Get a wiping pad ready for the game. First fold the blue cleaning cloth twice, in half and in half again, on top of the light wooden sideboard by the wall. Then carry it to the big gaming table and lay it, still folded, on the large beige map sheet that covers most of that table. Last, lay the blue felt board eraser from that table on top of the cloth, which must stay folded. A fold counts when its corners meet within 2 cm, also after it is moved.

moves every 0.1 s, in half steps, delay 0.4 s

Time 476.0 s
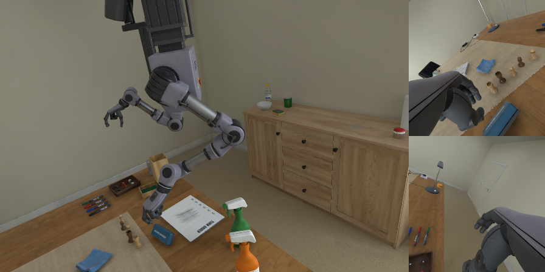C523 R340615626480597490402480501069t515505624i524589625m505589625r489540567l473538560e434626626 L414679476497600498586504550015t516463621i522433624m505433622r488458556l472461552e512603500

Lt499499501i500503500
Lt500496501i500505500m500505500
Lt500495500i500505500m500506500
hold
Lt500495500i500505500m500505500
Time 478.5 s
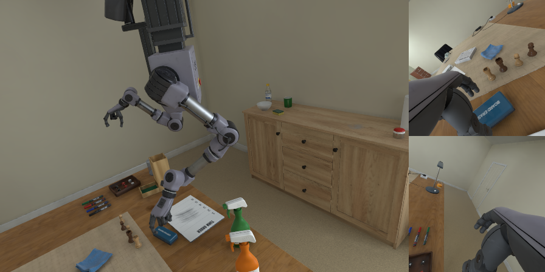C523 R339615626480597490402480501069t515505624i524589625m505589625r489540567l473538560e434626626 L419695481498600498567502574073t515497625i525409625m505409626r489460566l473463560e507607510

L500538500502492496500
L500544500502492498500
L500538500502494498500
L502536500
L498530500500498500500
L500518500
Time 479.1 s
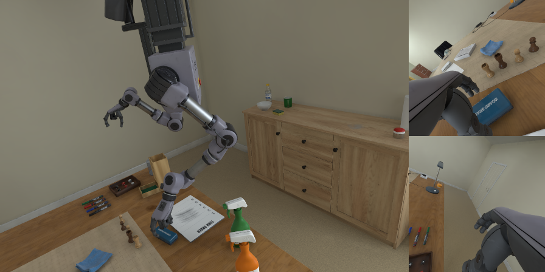C523 R339615626480597490402480501069t515505624i524589625m505589625r489540567l473538560e434626626 L419700481500600499565500576074t515498625i525409625m505409626r489460566l473463560e505609509

hold
hold
Lt500499500i500502500m500502500
Lt500496500i500505500m500505500
hold
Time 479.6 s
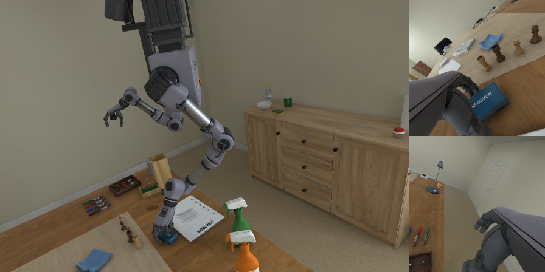C523 R339615626480597490402480501069t515505624i524589625m505589625r489540567l473538560e434626626 L420708481500600500563500578074t515498625i525409625m505409626r489460566l473463560e501612507

Lt500496500i500505500m500505500
Lt500496500i500505500m500505500
Lt500496500i500505500m500505500
Lt500496500i500505500m500505500
Lt500496500i500505500m500505500
Lt500496500i500505500m500506500
Lt500496500i500505500m500506500
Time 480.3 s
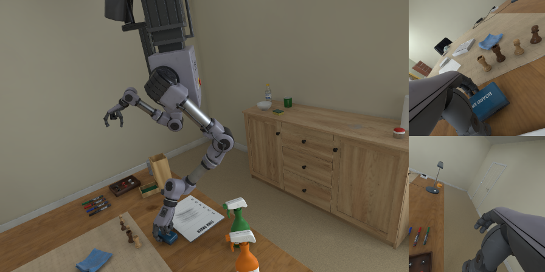C523 R339615626480597490402480501069t515505624i524589625m505589625r489540567l473538560e434626626 L420708481500600500563500578061t515492625i524417625m505416626r489460566l473463560e501612507

Lt500496500i500505500m500506500
Lt500501500i500502500m500500499
Lt500492499i500503499m500504498r500500499l500500499
Lt501483498i500506499m500507498r500500497l500500498
Lt501476496i499510498m500511497l500500497
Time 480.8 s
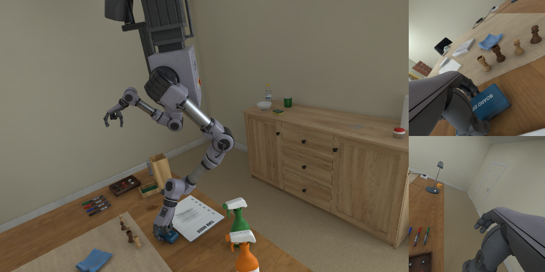C523 R339615626480597490402480501069t515505624i524589625m505589625r489540567l473538560e434626626 L420708481500600500563500578050t515488625i523423625m505424626r489460566l473463560e501612507

Lr500500497
Lt501477496i499512498m500513497r500500497l500500498
Lt502478496l500500498
Lr500500497l500500498
L500496500
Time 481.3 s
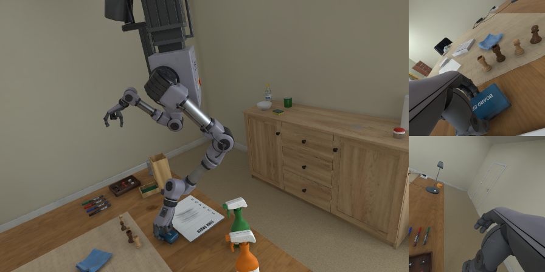C523 R339615626480597490402480501069t515505624i524589625m505589625r489540567l473538560e434626626 L420708481500600500563500578047t515486624i523424625m505424625r489460563l473463557e501612507

L500476500500502500500t502477496m500512497r500499497l500499498
L500452500500506500500
L496438498500512502500
L492430495498518502500r500499498l500499498
L487428491496524504500
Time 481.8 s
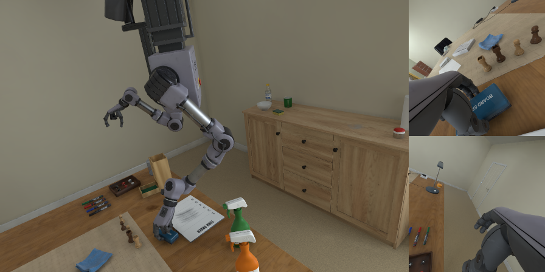C523 R339615626480597490402480501069t515505624i524589625m505589625r489540567l473538560e434626626 L420707481500600500563500578047t515487624i523425625m505425625r489460559l473463555e501612507

L481426488496532504500
L475432486498534504500
L465442483498534504500r500499500l500499499
L451458480498536504500
L442474477498536502500
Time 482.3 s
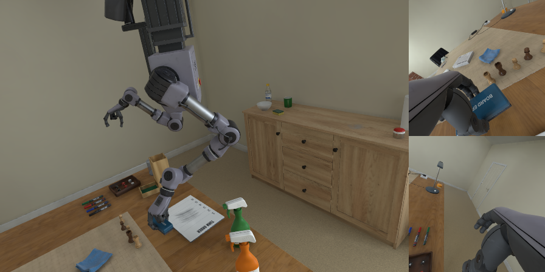C523 R339615626480597490402480501069t515505624i524589625m505589625r489540567l473538560e434626626 L417689480498600498574502567047t515487624i523425625m505425625r488458556l473461552e508606509

L430486474500534502500
L422494471500536502500
L420500471500536500500
L422502473500534500500
L422500473500534502500
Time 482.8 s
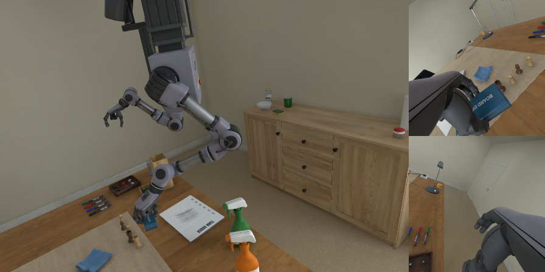C523 R340615626480597490402480501069t515505624i524589625m505589625r489540567l473538560e434626626 L405677475495600498592506539047t515487624i523425625m505425625r488457556l472460551e508606496

L422500473500534502500
L422500473500534502500
L422500473500534500500
L420500473500536500500
L418500473500536502500
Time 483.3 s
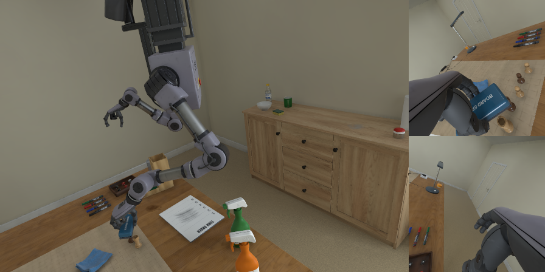C523 R339615626480597490402480501069t515505624i524589625m505589625r489540567l473538560e434626626 L384677467493600500600506507047t515487624i523425625m505425625r488457556l472460551e492613472

L420500473500536502500
L422500473500534500500
L426506476500534500500
L429516484500532502500
L436536497498520498500
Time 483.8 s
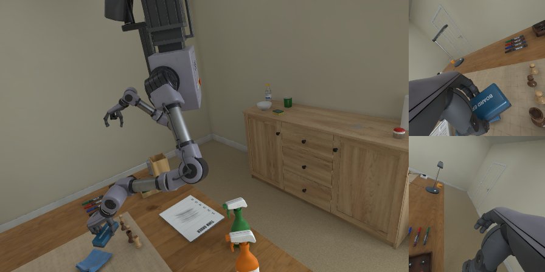C523 R339615626480597490402480502069t515505624i524589625m505589625r489540567l473538560e434626626 L362678460493600502596507474047t515487624i523425625m505425625r488457556l472460551e471616456

L443552509497508494500
L456556518497502494500
L473546516496500496500t503477496
L487528509
L496508504498500498500
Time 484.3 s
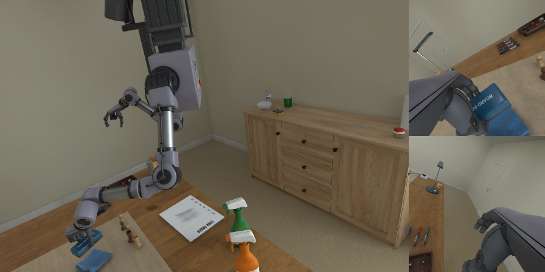C523 R339615626480597490402480502069t515505624i524589625m505589625r489540567l473538560e434626626 L343683456495600503587506451047t515487624i523425625m505425625r488457556l472460551e446618455

hold
hold
L502528498
L504554498498500498500
L502554500
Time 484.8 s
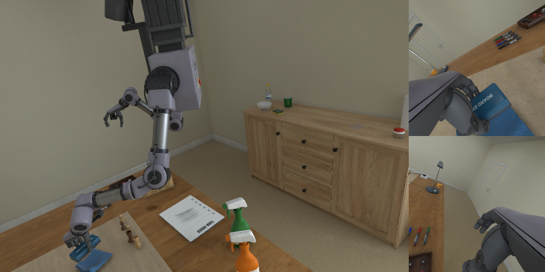C523 R339615626480597490402480501069t515505624i524589625m505589625r489540567l473538560e434626626 L338691459498600501587502450046t516487624i523425625m505425625r488457556l472460551e434621465

L500542500
L502528498
L504520496
L506514495
L506510497
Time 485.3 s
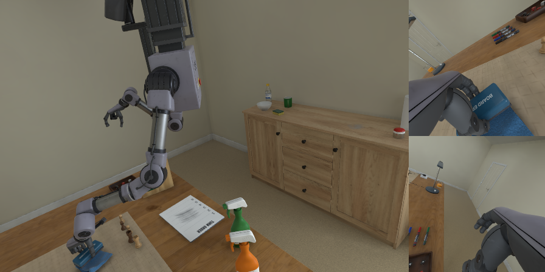C523 R339615626480597490402480501069t515505624i524589625m505589625r489540567l473538560e434626626 L339701459499600501587501450046t516487624i523425625m505425625r488457556l472460551e430621467

L504506498
hold
hold
hold
hold
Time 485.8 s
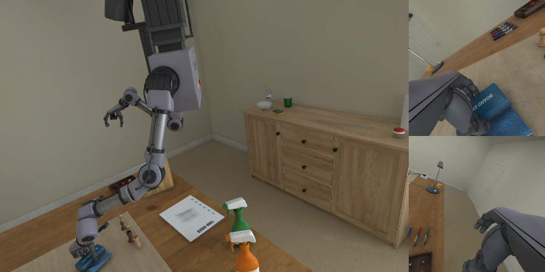C523 R339615626480597490402480501069t515505624i524589625m505589625r489540567l473538560e434626626 L340706458499600500587501450046t516487624i523425625m505425625r488457556l472460551e428621468

Lt500488499i500506500m500506499
Lt499500500i500501500m500501500
Lt500501500i500499500m500499500
hold
Lt501500500i500499500m500499500
Li500499500m500499500
Lt500504500i500495500m500495500
Lt499508500i501491500m500490500r500502505l500501504
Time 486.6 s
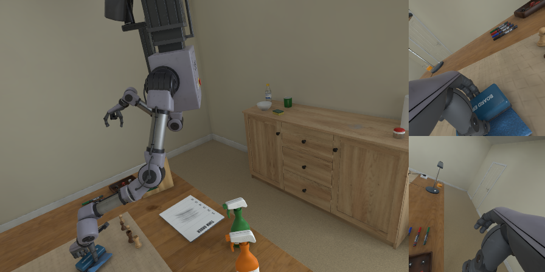C523 R339615626480597490402480501069t515505624i524589625m505589625r489540567l473538560e434626626 L340706458499600500587501450050t515489624i523424625m505424626r488457556l472460551e428621468

Lt499509500i501489500m500488500r500501505l500501505
Lt499505500r500501505l500501505
Lt500501500r500501505l500501505
Lt500498500r500501505
L500486500r500501504l500501503
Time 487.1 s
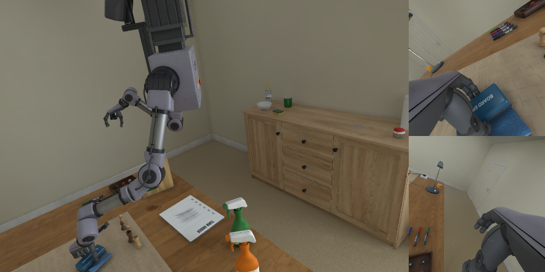C523 R339615626480597490402480501069t515505624i524589625m505589625r489540567l473538560e434626626 L340706458499600500587501450059t516492625i524419626m505419626r488458557l472460551e428621468

L500462500
L504444498
L506436500500498500500
L514430505502492502500
L523418510503484506500
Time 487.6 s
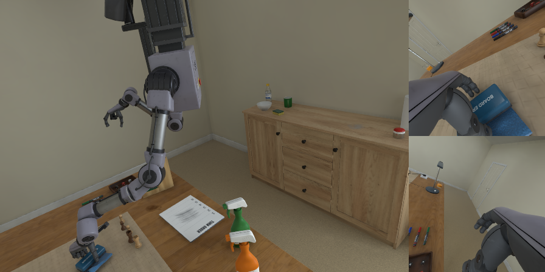C523 R339615626480597490402480501069t515505624i524589625m505589625r489540567l473538560e434626626 L340704458499600500587501451070t515496625i524411625m505410626r489460565l473462559e428621468

L537418517503478508500
L546432524505474510500
L548452528505468510500
L542474524501466510500
L540488525499466512500
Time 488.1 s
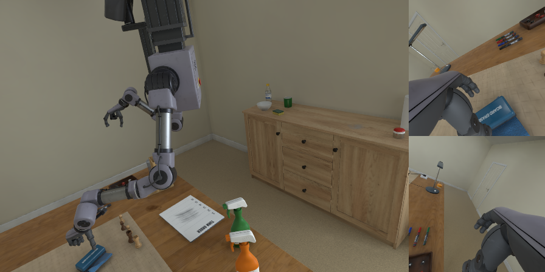C523 R339615626480597490402480501069t515505624i524589625m505589625r489540567l473538560e434626626 L343686459497600501590503456070t515496625i524411625m505410626r489460566l473462559e442621462

L542498526499466512500
L544502526499464510500
L544502526499464510500
L544502528499466510500
L544502526499466510500
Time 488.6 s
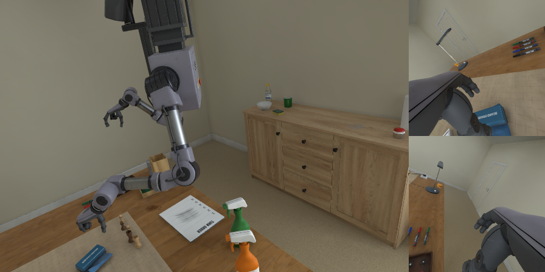C523 R339615626480597490402480501069t515505624i524589625m505589625r489540567l473538560e434626626 L354674465487599500598513483070t515496625i524411625m505410626r489460566l473462559e464622465

L544502526497466510500
L542502526497466510500
L544502528499464510500
L544502528499466510500
L542502526497466510500
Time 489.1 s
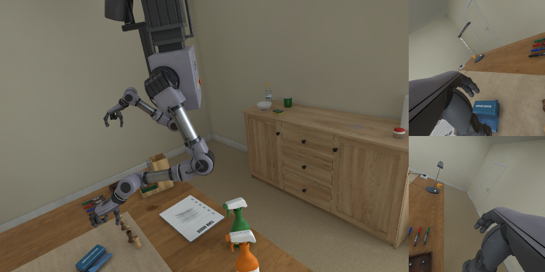C523 R339615626480597490402480501069t515505624i524589625m505589625r489540567l473538560e434626626 L365674472479598494596522515070t515496625i524411625m505410626r489460566l473463559e479623486

L536500523497470510500
L527500516499478508500
L513500507
hold
hold
